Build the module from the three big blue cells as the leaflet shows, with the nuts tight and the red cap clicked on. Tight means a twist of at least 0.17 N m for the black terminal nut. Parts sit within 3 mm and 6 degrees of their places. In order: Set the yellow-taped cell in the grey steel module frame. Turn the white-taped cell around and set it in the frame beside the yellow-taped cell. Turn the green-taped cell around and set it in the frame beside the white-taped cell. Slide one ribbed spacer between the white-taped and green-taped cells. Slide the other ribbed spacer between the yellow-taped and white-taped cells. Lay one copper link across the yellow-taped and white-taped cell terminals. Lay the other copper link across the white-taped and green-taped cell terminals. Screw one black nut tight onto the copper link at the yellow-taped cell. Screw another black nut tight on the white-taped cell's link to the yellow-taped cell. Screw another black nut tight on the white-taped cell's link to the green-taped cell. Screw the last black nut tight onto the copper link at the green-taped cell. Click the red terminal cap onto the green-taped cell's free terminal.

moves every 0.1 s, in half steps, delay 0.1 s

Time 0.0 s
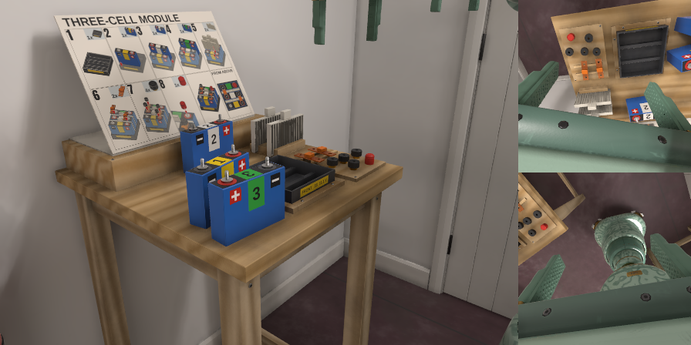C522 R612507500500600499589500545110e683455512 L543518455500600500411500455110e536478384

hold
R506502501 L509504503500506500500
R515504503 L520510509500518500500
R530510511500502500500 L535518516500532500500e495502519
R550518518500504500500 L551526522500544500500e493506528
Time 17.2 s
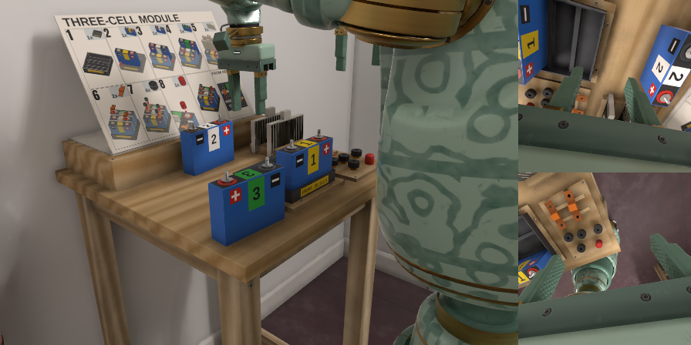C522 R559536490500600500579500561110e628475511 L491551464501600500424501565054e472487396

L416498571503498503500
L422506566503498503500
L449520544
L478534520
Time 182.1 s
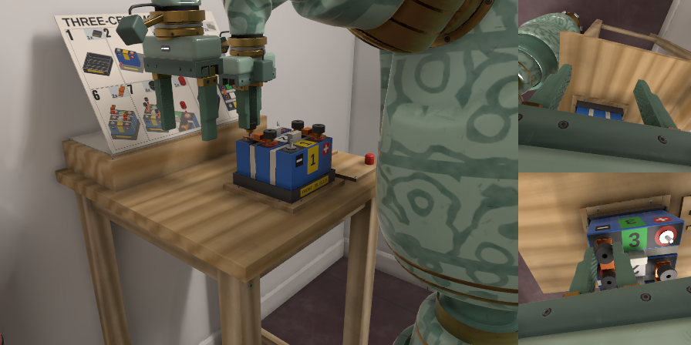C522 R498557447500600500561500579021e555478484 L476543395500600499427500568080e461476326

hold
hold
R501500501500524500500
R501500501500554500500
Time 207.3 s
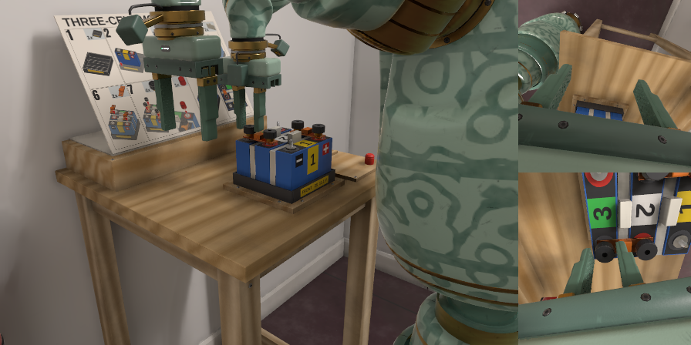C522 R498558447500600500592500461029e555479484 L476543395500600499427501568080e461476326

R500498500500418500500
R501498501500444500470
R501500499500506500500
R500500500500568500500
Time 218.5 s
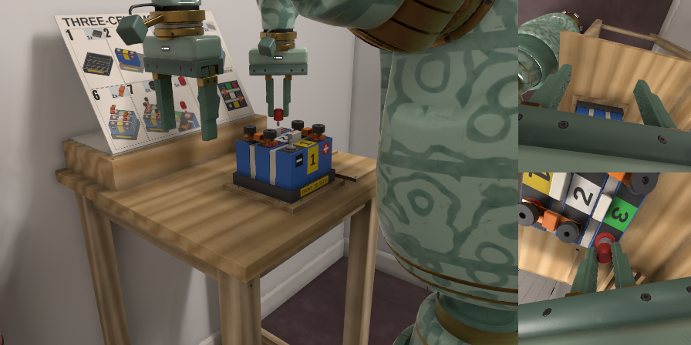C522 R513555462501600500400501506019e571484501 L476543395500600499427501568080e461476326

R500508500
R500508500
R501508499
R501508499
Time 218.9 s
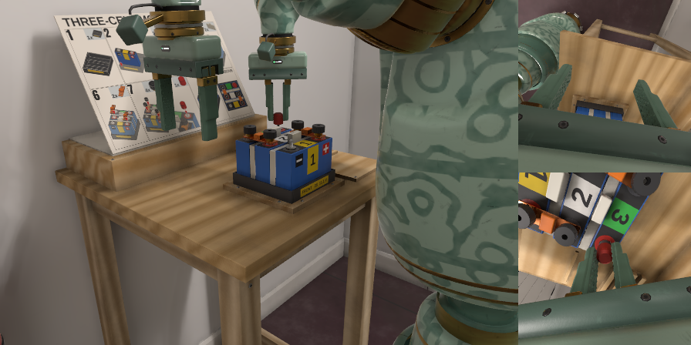C522 R512558462501600500400501506019e570486501 L476543395500600499427501568080e461476326

R500508500
R500508500
R501506499
hold
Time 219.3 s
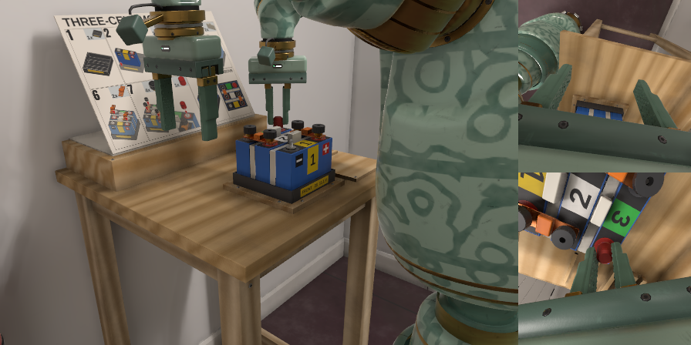C522 R512559462501600500400501506019e570486501 L476543395500600499427500568080e461476326

hold
R500500500
hold
hold
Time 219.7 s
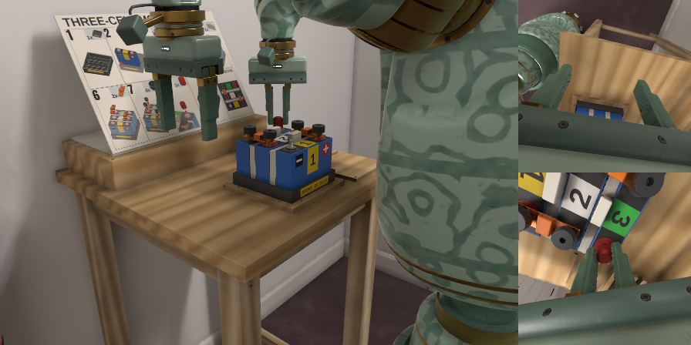C522 R512559462501600500400501506019e570486501 L476543395500600499427500568080e461476326

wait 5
R500500500500500500510
R500500500500500500509
hold
hold
hold
R501498499
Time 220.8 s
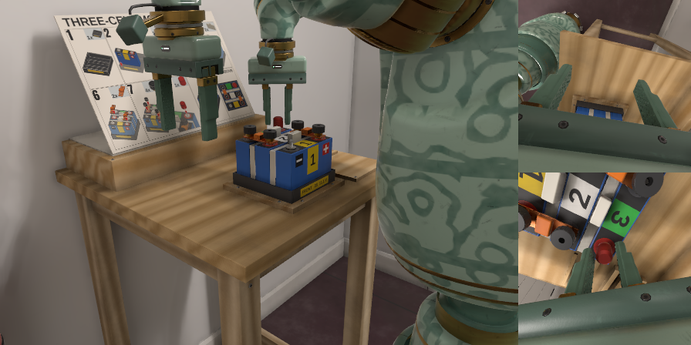C522 R512559462501600500400501506028e570487501 L476543395500600499427501568080e461476326

hold
R503490500
R503482500
R501478499
R501480499
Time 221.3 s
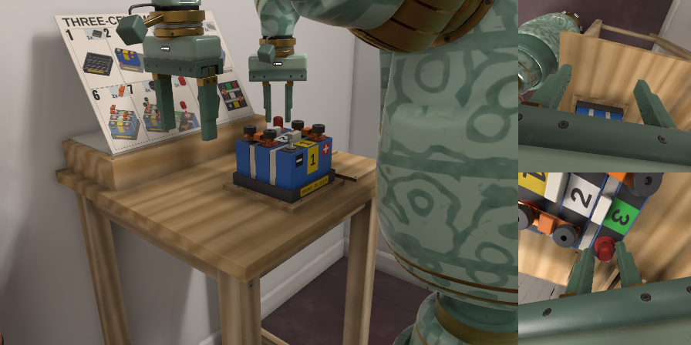C522 R513557462501600500400501506028e571485501 L476543395500600499427501568080e461476326

R500488500
hold
hold
R501498499499500501472
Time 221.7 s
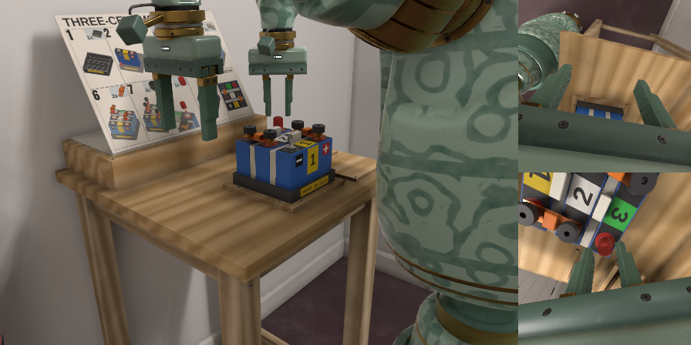C522 R512555462501600500400501506028e571484501 L476543395500600499427501568080e461476326

hold
R501500499500500500500
hold
hold
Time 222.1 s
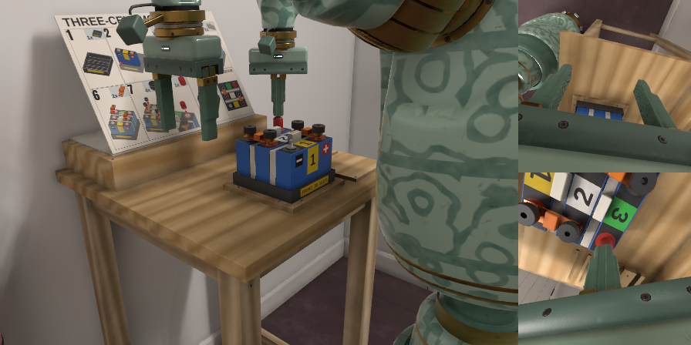C522 R513555462500600500400500506000e571484501 L476543395500600499427501568080e461476326

R500502500
R500504500
R500508500
R501508499
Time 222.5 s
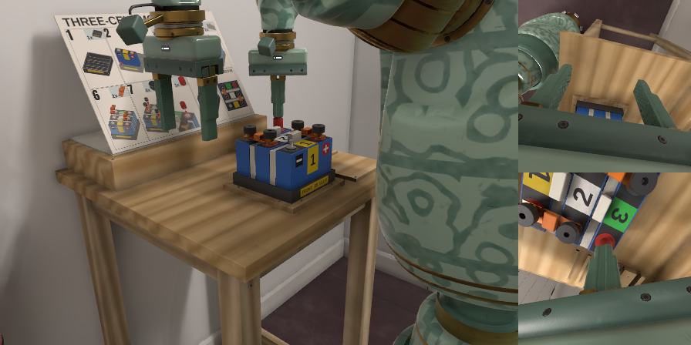C522 R512555462500600500400500506000e571485501 L476543395500600499427500568080e461476326

R503508500
R503512500
R501516501
R501518501
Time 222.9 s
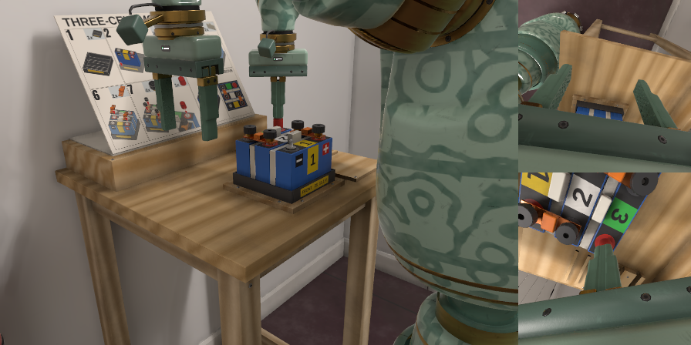C522 R512556462500600500400500506000e571485501 L476543395500600500427500568080e461476326

R501518499
hold
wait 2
R503510500
R503502500
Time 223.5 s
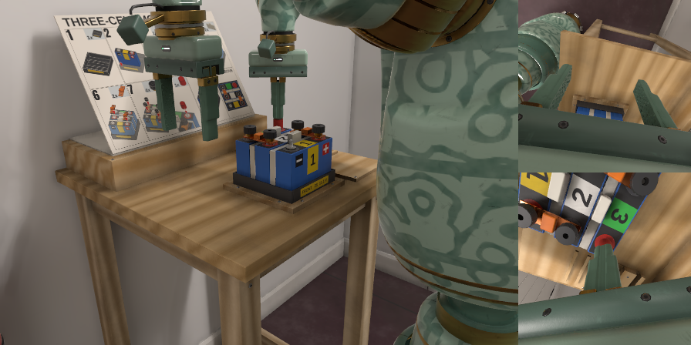C522 R512556462500600500400500506000e571485501 L476543395500600499427500568080e461476326

R503496500
R501492499
R501492499
R500496500500500500530
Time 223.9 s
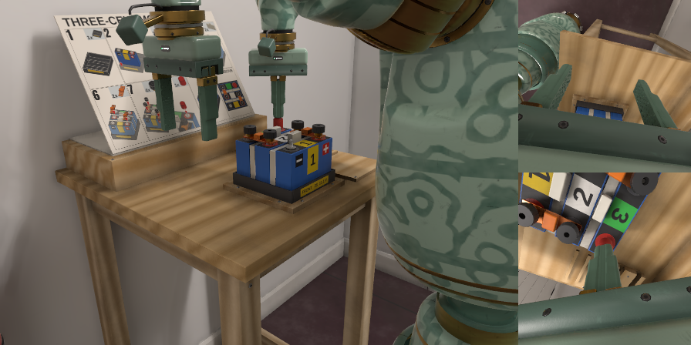C522 R513555462500600500400500506000e571484501 L476543395500600499427500568080e461476326

hold
hold
hold
R501500499
R501508499
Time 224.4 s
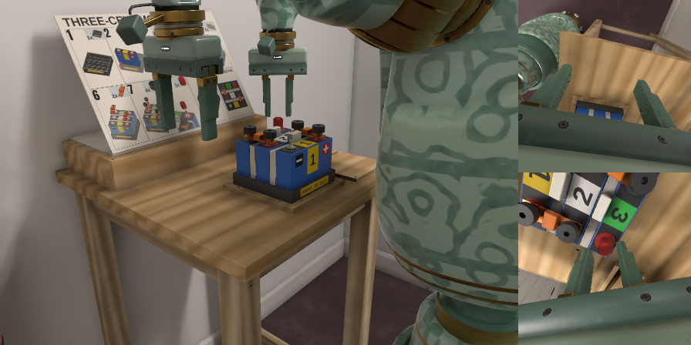C522 R513555462500600500400500506030e571484501 L476543395500600499427500568080e461476326

R501516499
R500518500
R500516500
R500510500
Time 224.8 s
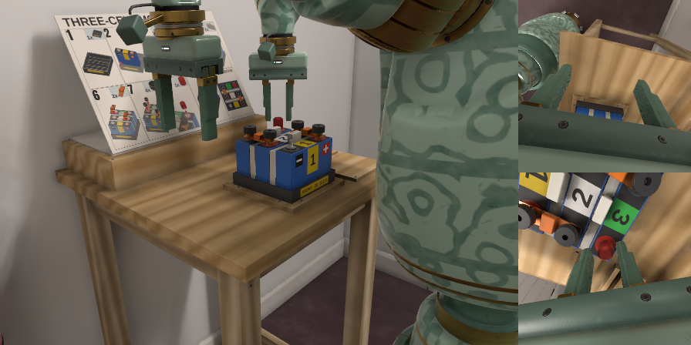C522 R512558462500600500400500506030e570486501 L476543395500600499427501568080e461476326

hold
hold
R503500500500500500470
hold
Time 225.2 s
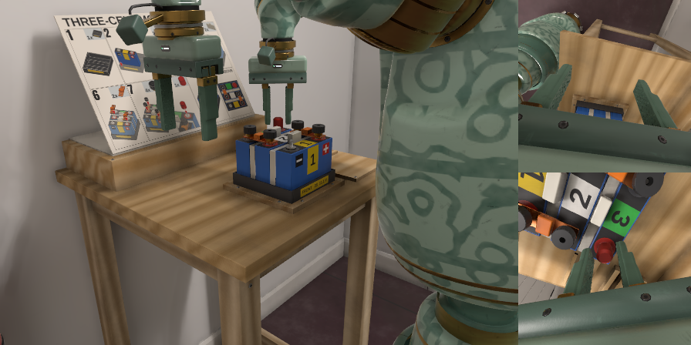C522 R512559462500600500400500506019e570487501 L476543395500600499427500568080e461476326

hold
hold
hold
R501498499
R501496499
hold
hold
hold
R501498499
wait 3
R501498499500500500510
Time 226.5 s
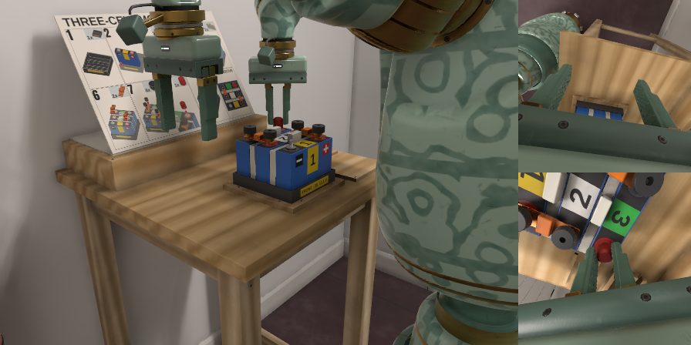C522 R512559462501600500400501506019e570487501 L476543395500600499427501568080e461476326

R501498499500500500509
hold
hold
R500494500
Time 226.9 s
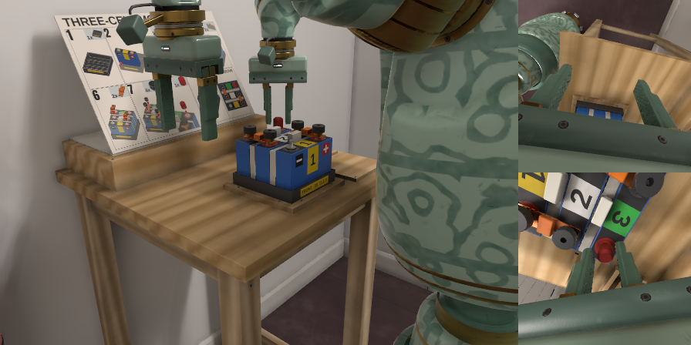C522 R513559462501600500400501506028e570487501 L476543395500600499427500568080e461476326

R501476501
R508456503
R524442511
R543444520
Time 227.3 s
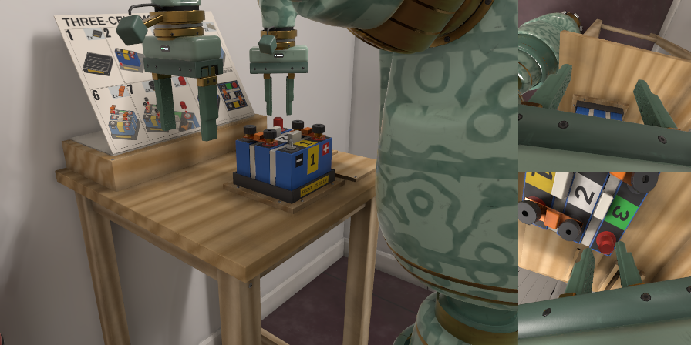C522 R515551463500600500400500506028e573482502 L476543395500600499427501568080e461476326

R567464531
R583482540500500500540
R590492545500500500540
R590492545500500500538
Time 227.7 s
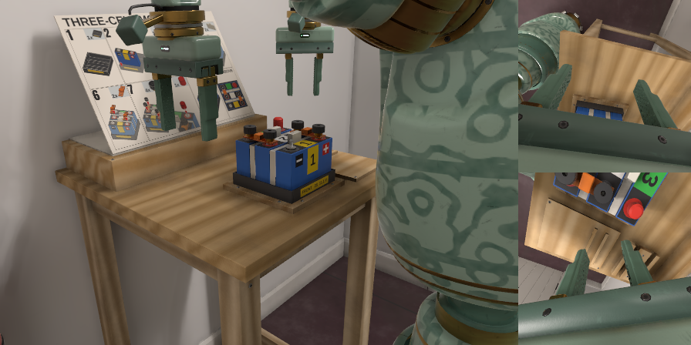C522 R530545471499600500400499506068e590478509 L476543395500600499427501568080e461476325

R590492545
R590492545
R590494545
R585494542
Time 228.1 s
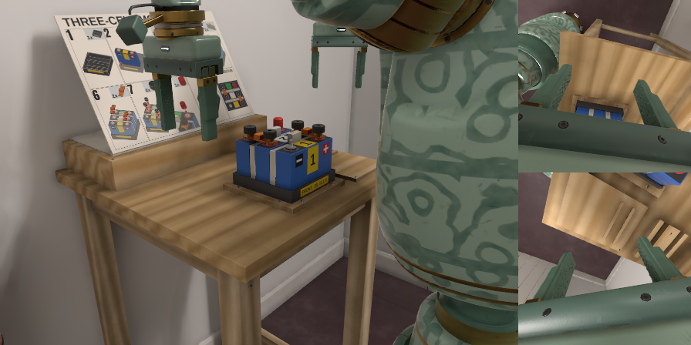C522 R549544480499600500400499506080e613479514 L476543395500600500427501568080e461476325

R572494534
R557496527
R537498517
R521498511
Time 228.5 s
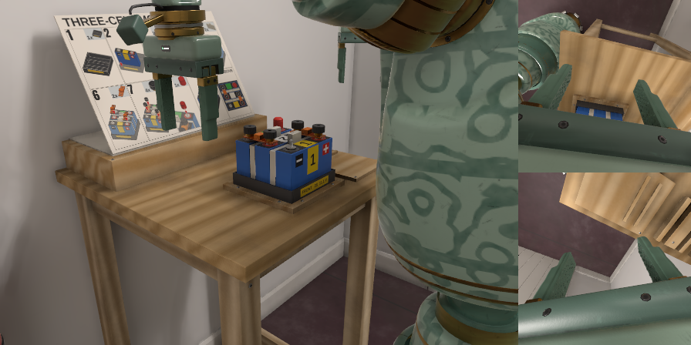C522 R562543486499600500400499506080e629481513 L476543395500600499427501568080e461476325

hold
hold
hold
hold
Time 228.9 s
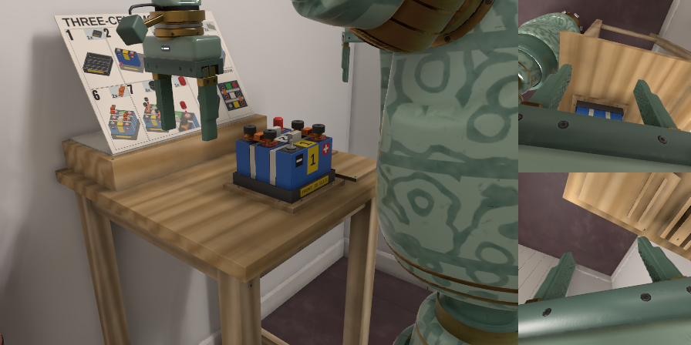C522 R563543487500600500400500506080e630481513 L476543395500600499427501568080e461476326

hold
hold
hold
hold
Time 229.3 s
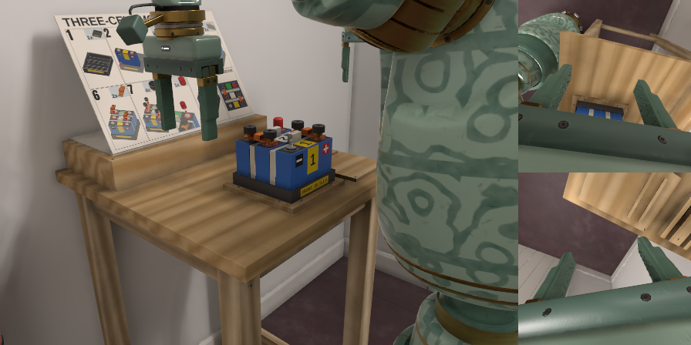C522 R563543487500600500400500506080e630481513 L476543395500600499427500568080e461476326

hold
hold
hold
hold
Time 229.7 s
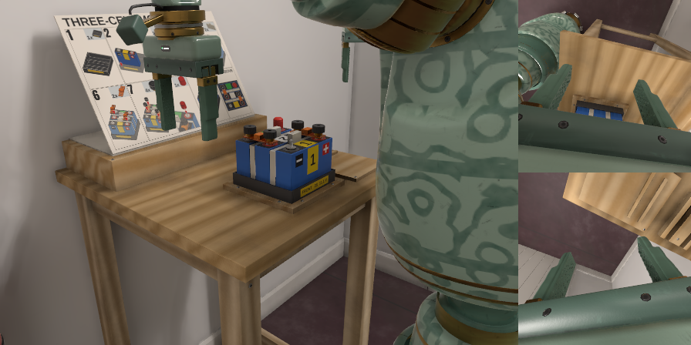C522 R563543487500600500400500506080e630481513 L476543395500600499427500568080e461476326

done
